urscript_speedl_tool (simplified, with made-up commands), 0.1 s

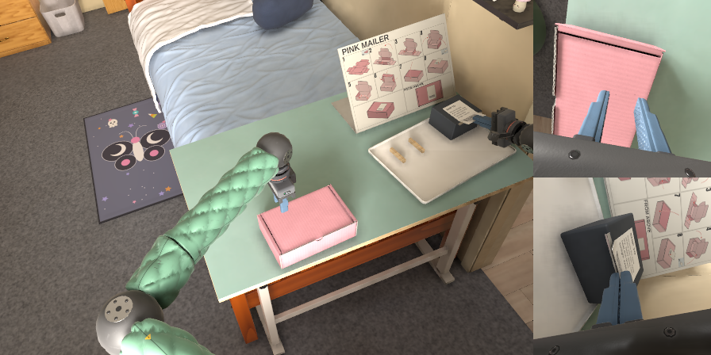R 581 1036 1090, -46 34 82, -16 -94 30, 0. L -60 978 754, 0 100 0, -41 0 91, 31. Base. Camera 1129, -8 75 65, 99 10 0

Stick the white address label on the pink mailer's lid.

right: speedl(in_tool([0.000, 0.000, 0.000, 0.00, 0.00, 0.00]), a=5)
right: rq_move(255)
left: speedl(in_tool([0.000, 0.000, 0.000, 0.00, 0.00, 0.00]), a=5)
left: rq_move(184)
set_base([0.000, 0.000, 0.00])
